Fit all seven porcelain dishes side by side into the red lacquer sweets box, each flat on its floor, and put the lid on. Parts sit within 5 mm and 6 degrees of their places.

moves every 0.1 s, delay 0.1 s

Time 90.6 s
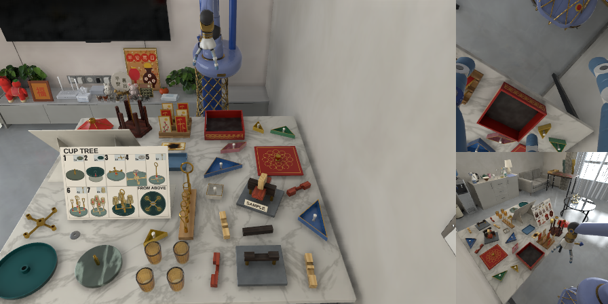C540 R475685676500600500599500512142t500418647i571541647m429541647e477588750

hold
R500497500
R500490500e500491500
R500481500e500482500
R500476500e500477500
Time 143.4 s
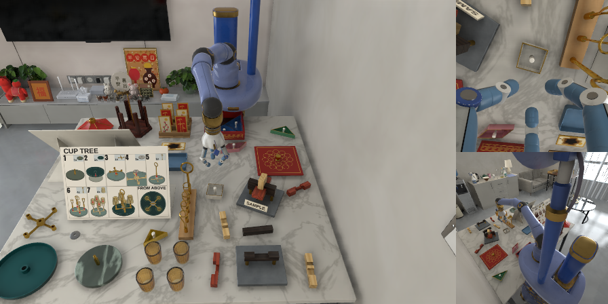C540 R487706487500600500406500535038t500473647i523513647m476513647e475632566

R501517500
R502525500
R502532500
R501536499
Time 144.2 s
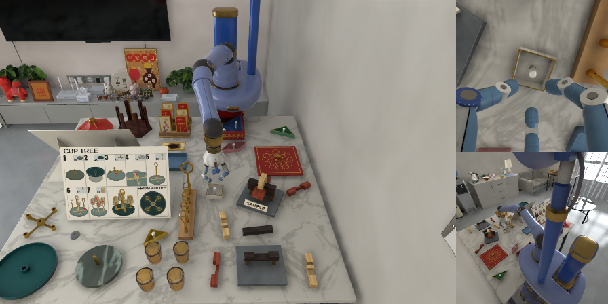C540 R488730487500600501406500535038t500473647i523513647m476513647e475644564

R499520499
R499513500
R500506500
R500502500
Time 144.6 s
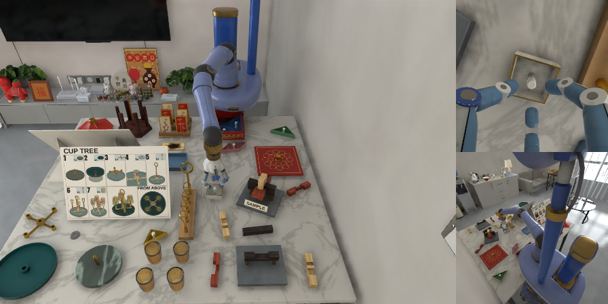C540 R487738486500600500406500534038t500473647i523513647m476513647e475650563

hold
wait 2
R500507500t500503500i498499500m503499500
R500515500t500505500i496498500m504498500
R500516500t500505500m504498500
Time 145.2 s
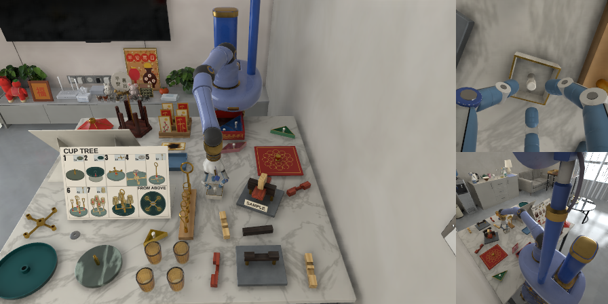C540 R487740486500600500406500534036t500474647i523513647m477513647e476652562

R500512500t500505500i496497500m504498500
R500506500t500505500i496497500m504498500
Rt500505500i496497500m504498500
Rt500505500i496498500m504497500
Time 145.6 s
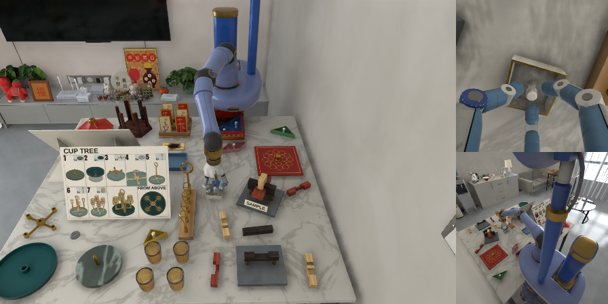C540 R487745486500600500406500534024t500481647i518510647m482510647e476654562

Rt500505500i495498500m504497500
Rt500505500i495498500m505497500
Rt500501500i495497500m505498500
Rt500499500i495497500m505498500
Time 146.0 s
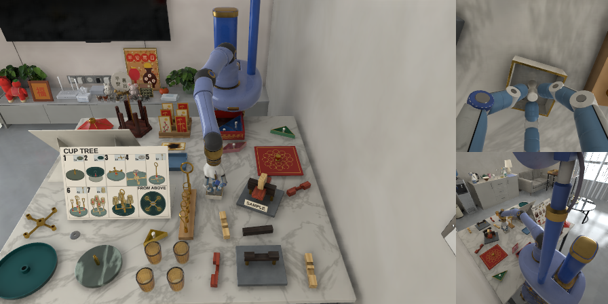C540 R487745486500600500406500534013t500486647i513508647m487507647e476654562

Ri500499500m505497500
Rt500501500i498499499m501499500
Rt500505498i493496496m505497497
R500501500t500509496i489494494m509495494
hold
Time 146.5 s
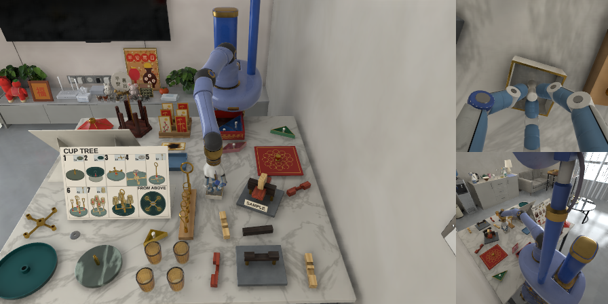C540 R487745486500600500406500534010t500486647i512507647m490506647e476654562

Rt500507497
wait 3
R500498500
R500492500
R500483501
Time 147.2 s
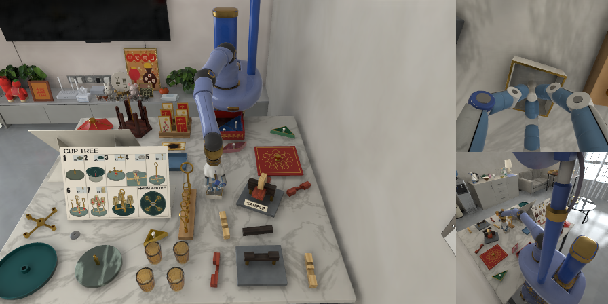C540 R487744486500600500406500534009t500486646i511507647m490505646e476654562

R499470503500501500500
R499461507500503500500
R497466520500506500500t500509496i488493494m510495494
R494477534500510500500i487492493m511494494
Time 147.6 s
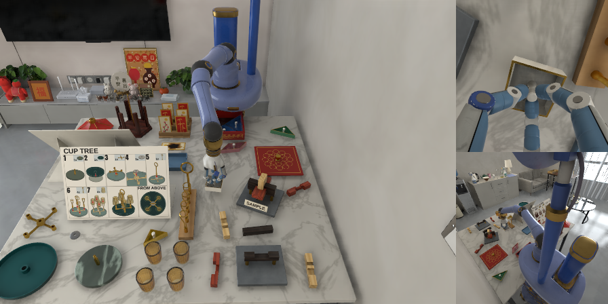C540 R487732488500600499407500537009t500487646i511507647m490505646e473645564

R491488546501514500500t500510495i487492492m512494493e475454525
R491496554501517499500
R490500557501518499500
R489500558501518499500
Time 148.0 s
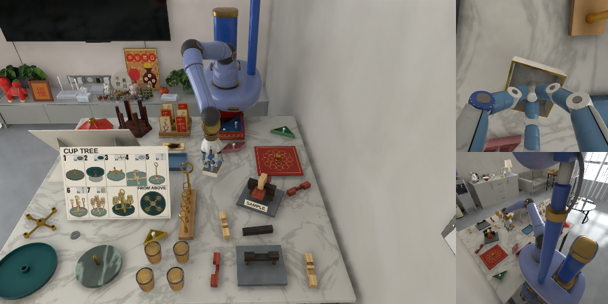C540 R484728508500600499417500555008t500487646i511507647m490505646e463626574

R489499558501518499500
R490500557501517499500
R490500555502517499500
R491500551502516499500
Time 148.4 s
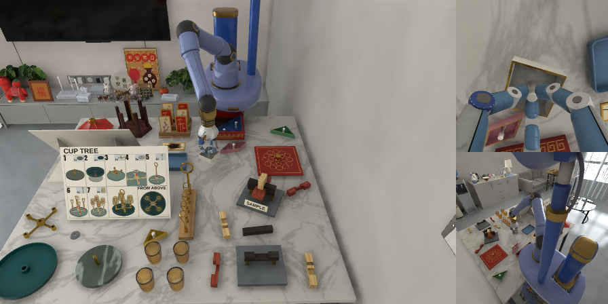C540 R479728532500600499433501574008t500487646i511507647m491505646e458611587

R494500539501512500500
R496500525501508500500
R498500512
R499500504
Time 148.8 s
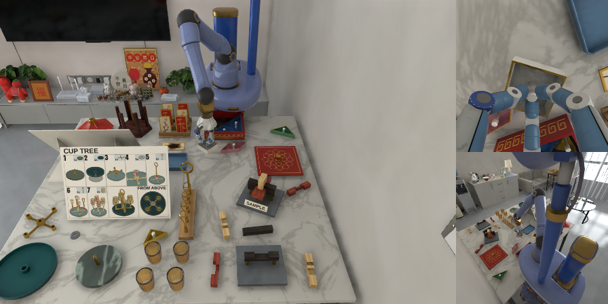C540 R477728546500600499446500584008t500487646i511507647m491505646e459602595

hold
hold
B497501500
B489502500
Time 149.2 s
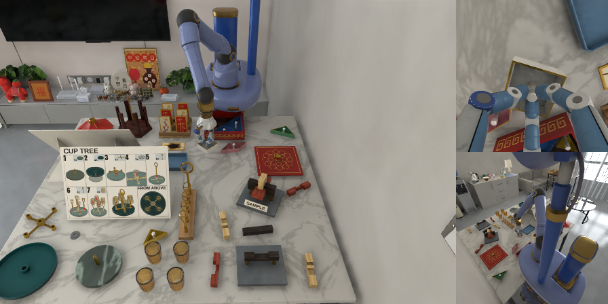C540 R477728546500600500446500584008t500487646i511507647m491505646e459602595

B476504501
B463506501
B453508502
B445509502
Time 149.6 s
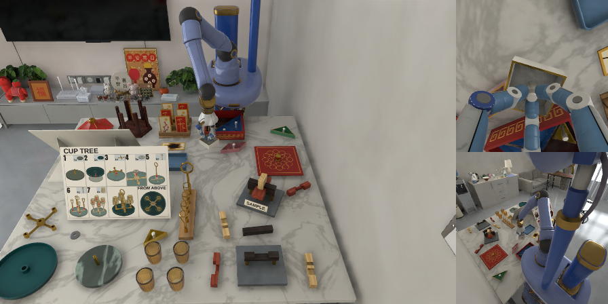C540 R480728561500600500445500584008t500487646i511507647m491505646e461602609

B439510502
B435510502
B435510502
Ri487492492m511495494 B439510502
